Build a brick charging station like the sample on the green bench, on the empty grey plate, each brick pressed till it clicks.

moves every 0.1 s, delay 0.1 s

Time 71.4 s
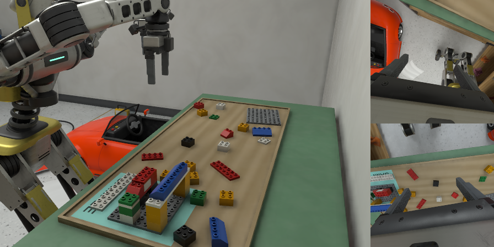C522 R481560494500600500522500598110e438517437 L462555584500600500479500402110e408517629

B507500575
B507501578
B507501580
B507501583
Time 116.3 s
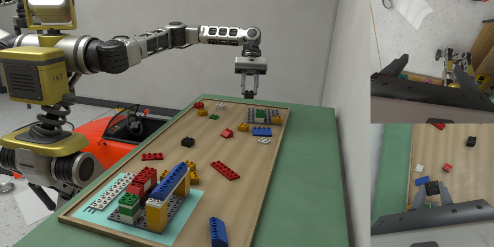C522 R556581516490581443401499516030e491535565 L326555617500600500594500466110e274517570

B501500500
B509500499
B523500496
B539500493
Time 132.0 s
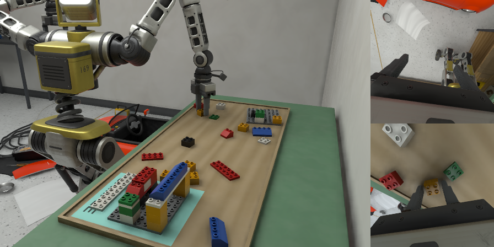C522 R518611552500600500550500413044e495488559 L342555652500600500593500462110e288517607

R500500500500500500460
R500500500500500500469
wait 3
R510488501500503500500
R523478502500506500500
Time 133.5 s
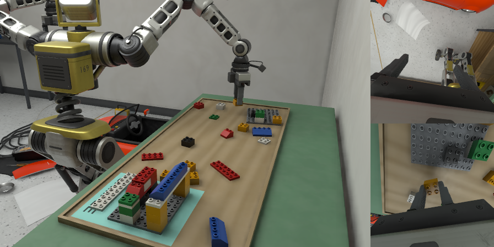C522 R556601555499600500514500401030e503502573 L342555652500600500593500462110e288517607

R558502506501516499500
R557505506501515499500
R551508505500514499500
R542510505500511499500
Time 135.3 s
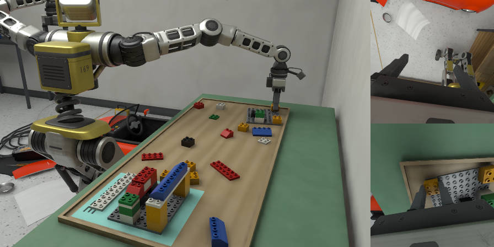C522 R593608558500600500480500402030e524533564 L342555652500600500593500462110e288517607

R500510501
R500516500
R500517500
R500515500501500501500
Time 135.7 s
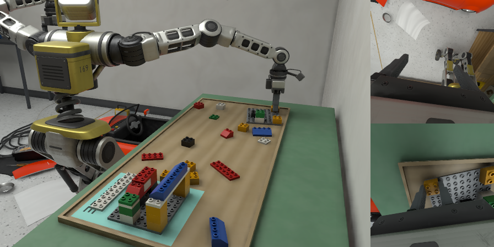C522 R593610558501600499480499402030e524535565 L341555652500600500593500462110e288517607

R500510500
R500504500
R500502500
hold
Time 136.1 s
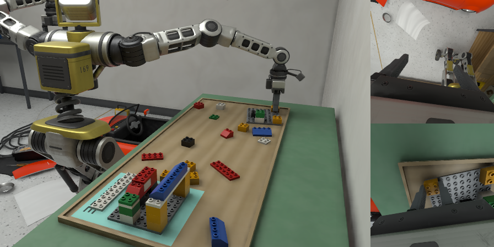C522 R593610558501600500480500402030e524534565 L342555652500600500593500462110e288517607

hold
R500502500500500500514
hold
hold
hold
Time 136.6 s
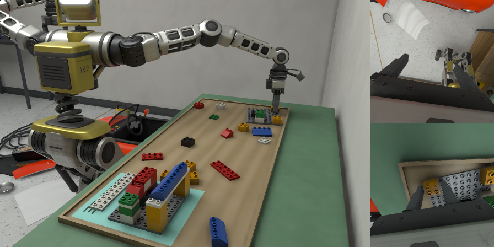C522 R593610558501600499480500402044e524534565 L342555652500600500593500462110e288517607

R499497500
R497484498
R492471493500501500500
R478471482501503500500
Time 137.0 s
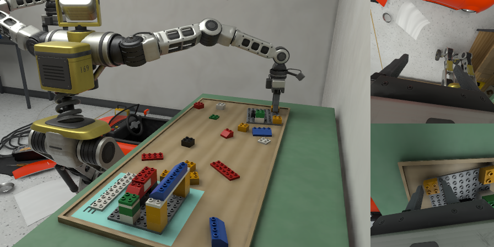C522 R592606558501600500480500402044e522529566 L342555652500600500593500462110e288517607

R465480470500504500500e482455504
R458487463500505501500
R457491462500505501500
R457494462500505500500
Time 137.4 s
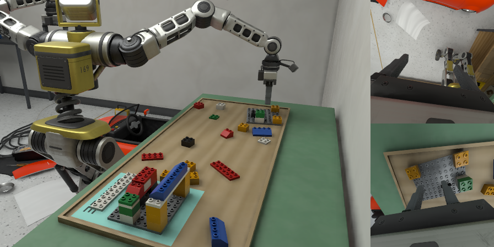C522 R577598545500600500474501404044e514511567 L342555652500600500593500462110e288517607

R457496463499505500500
R456497462499505501500
R456498462500505501500
R456499462500505501500
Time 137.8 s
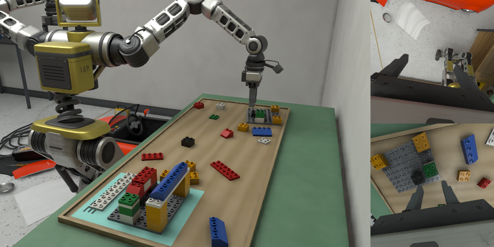C522 R559596529500600500467500406044e508501563 L342555652500600500593500462110e288517607

R457499462499505501500
R457500462499505500500
R457501463500505500500
R456502463500505501500
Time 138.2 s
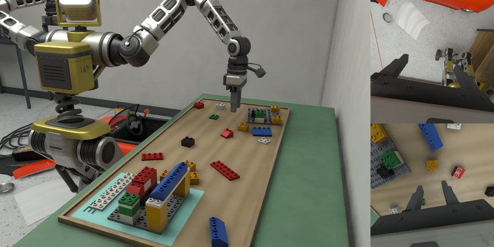C522 R543595515501600500461500408044e505495558 L342555652500600500593500462110e288517607

R457503462500505501500
R457504462500505501500e503498478
R457506463500505501500e511507485
R457508463499505500500e518515486
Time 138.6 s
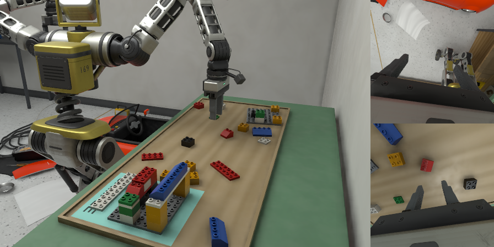C522 R521597498500600501453501412044e505493546 L342555652500600500593500462110e288517607

R459511464499505500500e522521483
R464514468499504501500e523525480
R472517475500503501500e522527480
R484513486e516521488
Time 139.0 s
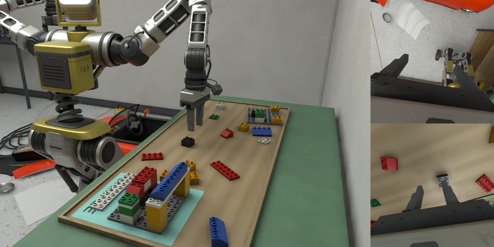C522 R505602484500600500447500415044e514503538 L342555652500600500593500462110e288517607

R495507495e509512497
R500502499499500500500e503505501
R500501500
hold
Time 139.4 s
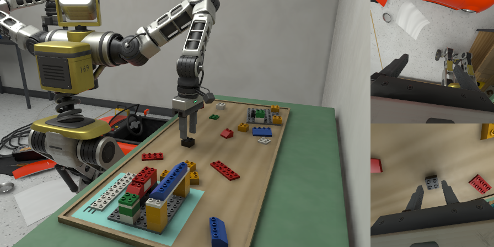C522 R502605481500600500446500416044e517506537 L342555652500600500593500462110e288517607

hold
R500508500
R500516501
R500516501
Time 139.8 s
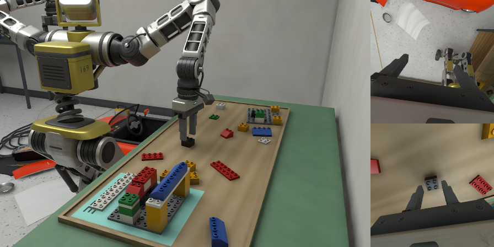C522 R502607481500600500446500416044e517506536 L342555652500600500593500462110e288517607

R500510500
R500505500
hold
R500501500
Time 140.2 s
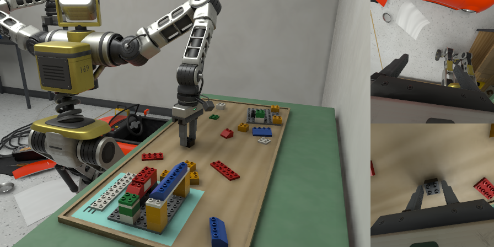C522 R502611482500600500446500416044e518508533 L342555652500600500593500462110e288517607

R500500500500500500460
R500500500500500500460
R500500500500500500460
R500500500500500500490
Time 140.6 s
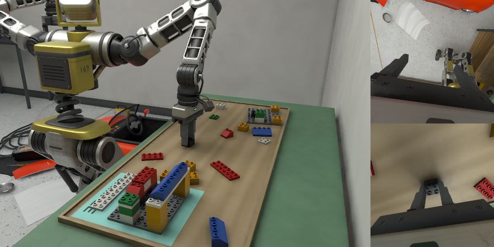C522 R502611482500600500446500416030e518508533 L342555652500600500593500462110e288517607

R500500500500500500490
R500500500500500500490
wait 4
R506487506500499500500
R513475514500498500500
R522474526500497500500
R530481535500496500500
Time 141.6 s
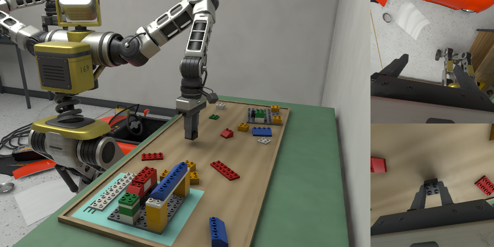C522 R508603487500600500449500414030e515503543 L342555652500600500593500462110e288517607

R535487539500495500500
R536490540501494500500
R537492541501494500500
R537493541500495499500
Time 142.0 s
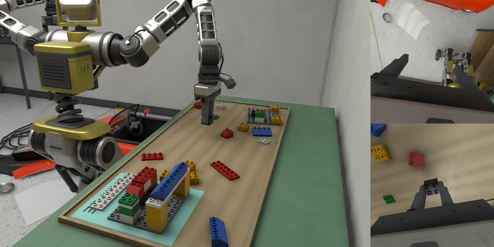C522 R523599504499600500456500410030e509501561 L342555652500600500593500462110e288517607

R537495541500495499500
R536496541501494500500
R537498541501494500500
R537499541500495500500
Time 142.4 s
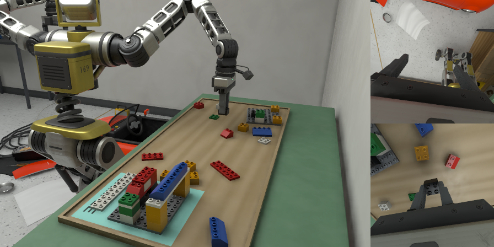C522 R539597521500600500463500407030e506504573 L342555652500600500593500462110e288517607

R537500541500495500500
R537501541501494499500
R537503541501494499500
R536504541500494500500
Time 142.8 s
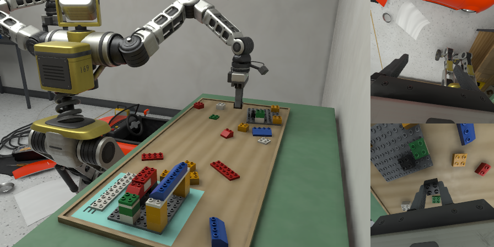C522 R554597539500600500471500404030e505510580 L342555652500600500593500462110e288517607

R536507540500495500500
R535511539501495499500
R530516533501496499500
R523518525500497500500
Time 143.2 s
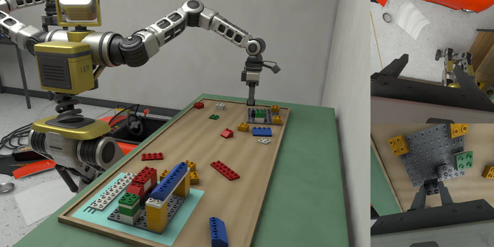C522 R569602555499600500478500402030e509519583 L342555652500600500593500462110e288517607

R513515514500498500500
R505509505
R501504500
hold
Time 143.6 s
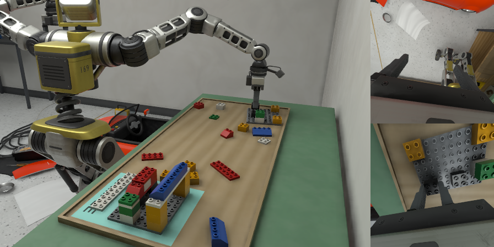C522 R572607559499600500480500402030e511523583 L342555652500600500593500462110e288517607

R500501500
hold
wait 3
R500502500
R500505500
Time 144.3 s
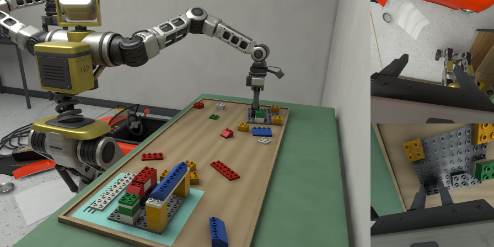C522 R572607559499600500480500402030e511524583 L342555652500600500593500462110e288517607

R500506500
R500506500
R500510500
R500516500
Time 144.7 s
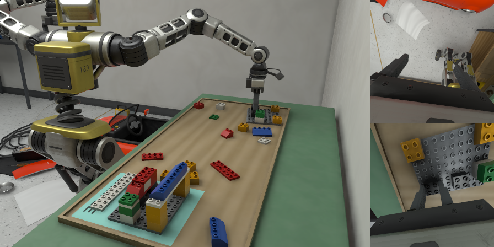C522 R572609559500600500480500402030e511525583 L342555652500600500593500462110e288517607

R500517500501500500500
R500515500
R500509500
R500504500
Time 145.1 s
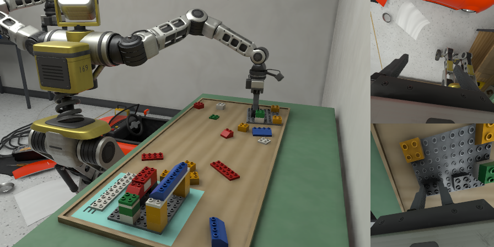C522 R572610559500600500480500402030e512525583 L341555652500600500593500462110e288517607

R500502500
hold
hold
R500502500500500500514
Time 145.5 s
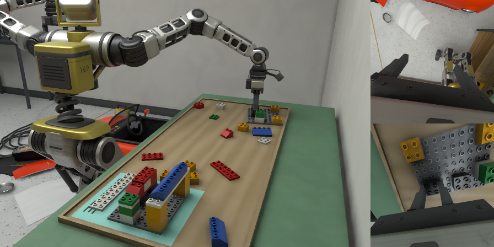C522 R572609559500600500480500402030e511525583 L342555652500600500593500462110e288517607

hold
hold
hold
R500497500
R499484497
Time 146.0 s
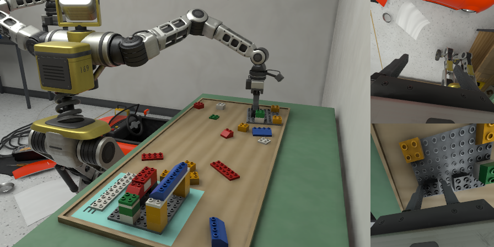C522 R572610559500600500480500402044e511525583 L342555652500600500593500462110e288517607

R497470492500501500500
R490468476500505500500
R485476459500509500500
R482485450500511500500
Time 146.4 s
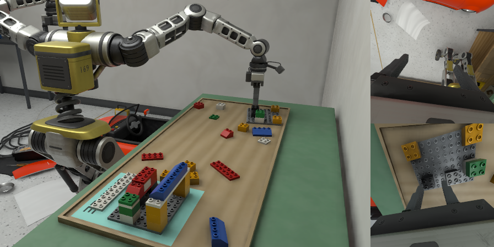C522 R569599552500600500475500403044e509517581 L342555652500600500593500462110e288517607

R481491448500511501500
R480494448500511501500
R480495448500511500500
R481496447500511500500e509491475
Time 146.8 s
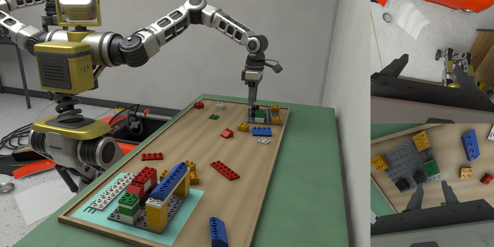C522 R561595530500600500460500408044e512512573 L342555652500600500593500462110e288517607

R481498447500511500500
R481500447499511500500
R481500447499511500500
R480500448500511500500
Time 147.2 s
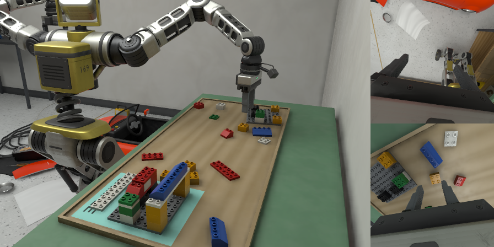C522 R553594507500600500445500416044e516511561 L342555652500600500593500462110e288517607

R480501448500511500500
R481502447499511501500
R481503447499511501500
R481504448500511500500
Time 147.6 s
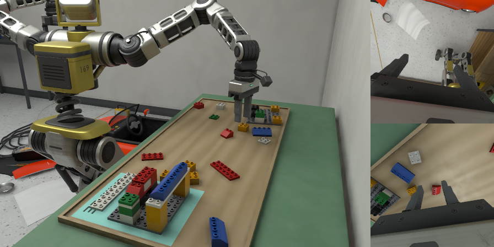C522 R544595485500600500432500426044e521514546 L342555652500600500593500462110e288517607

R481505448500511499500
R480506448500511500500
R480507448499510500500
R481509448499511500500
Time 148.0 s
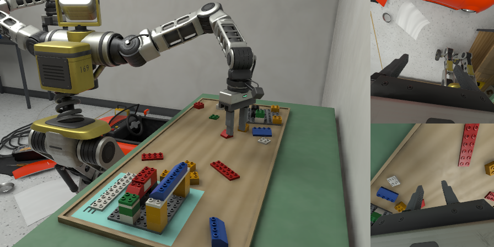C522 R537596466500600501423501437044e524520533 L342555652500600500593500462110e288517607

R482511449499511500500
R484515456500509500500
R488516466500507500500
R493512480
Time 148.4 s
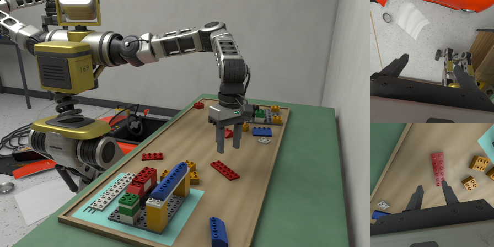C522 R528602443500600501413500450044e523538513 L342555652500600500593500462110e288517607

R497507492
hold
hold
hold
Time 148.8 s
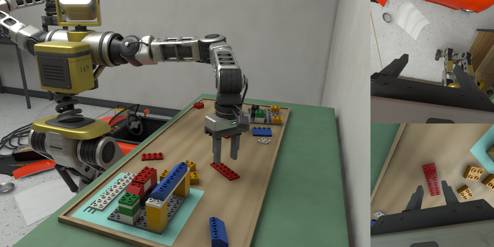C522 R527605440500600500412500452044e523541511 L342555652500600500593500462110e288517607

R500511500500501500500
R500520500
R500520500
R500512500
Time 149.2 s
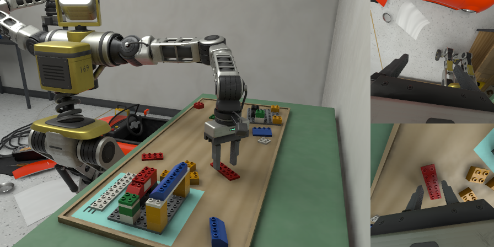C522 R527610440500600501412500452044e523542510 L342555652500600500593500462110e288517607

R500506500
R500503500
hold
hold
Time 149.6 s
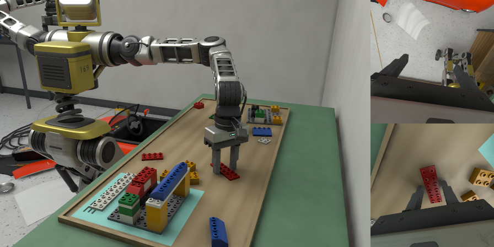C522 R527613440500600500412500452044e523543510 L342555652500600500593500462110e288517607

R500499500500500500460
R500500500500500500460
R500500500500500500469
hold
hold
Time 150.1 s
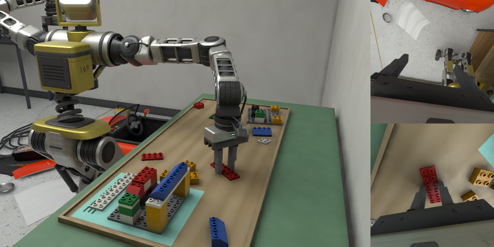C522 R527613440500600500412500452031e523543510 L342555652500600500593500462110e288517607

hold
R503487509500501500500
R507474519499503500500
R513472533499506500500
R517478544500508500500
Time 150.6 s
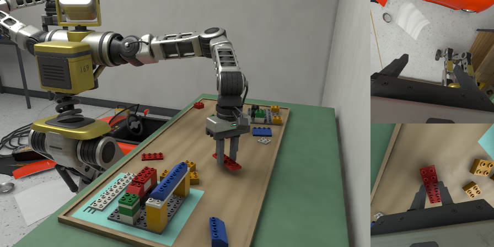C522 R529606445500600499411500455031e524537514 L342555652500600500593500462110e288517607

R520484551501509500500
R520486553501510500500
R520488553501510501500
R520490553500509501500
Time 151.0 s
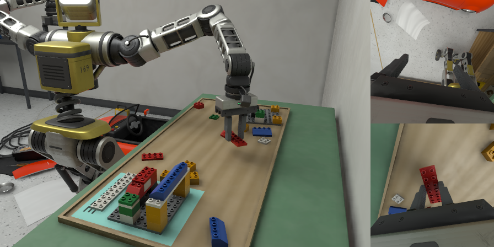C522 R537599466500600500405500468031e523520530 L342555652500600500593500462110e288517607

R520491553500509500500
R520492553501510500500
R521493552501510500500
R521494553501510500500
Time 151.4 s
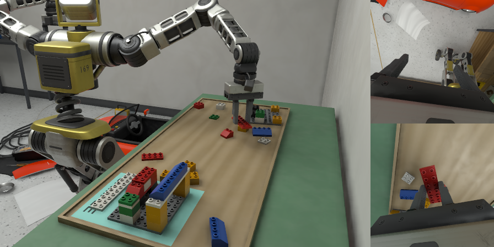C522 R547595491500600500401500483031e520513553 L342555652500600500593500462110e288517607

R521495553500510500500
R520496553500509500500
R521497553501509500500
R521499553501510500500
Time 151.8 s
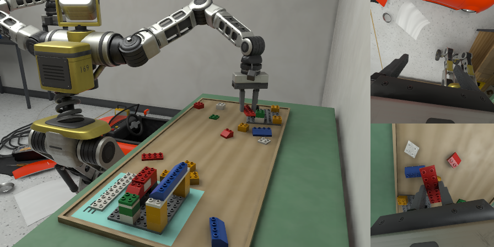C522 R555593511500600499400500495031e516514565 L342555652500600500593500462110e288517607

R520501554500510500500
R520503554500510500500
R520507553501510500500
R520511550501509500500
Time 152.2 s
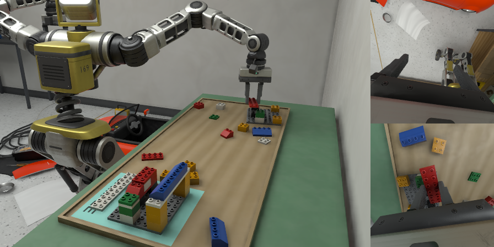C522 R565595537499600500401499511031e511519580 L342555652500600500593500462110e288517607

R517517542501508499500
R512521532500506499500
R507517517
R503510506500501500500
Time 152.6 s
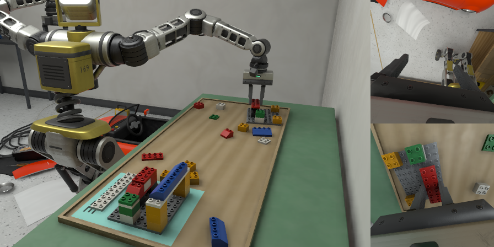C522 R570602550500600500402500520031e510525584 L342555652500600500593500462110e288517607

R501504500
R500502500
hold
hold
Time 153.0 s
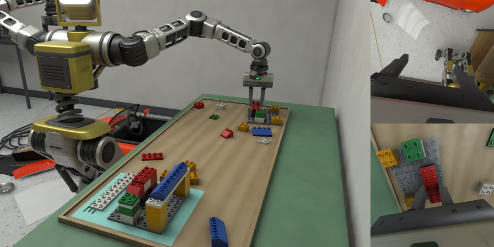C522 R571604551500600500402500520031e511527585 L342555652500600500593500462110e288517607

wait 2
R500502499
R500505499501500500500
R500506500
R500506500
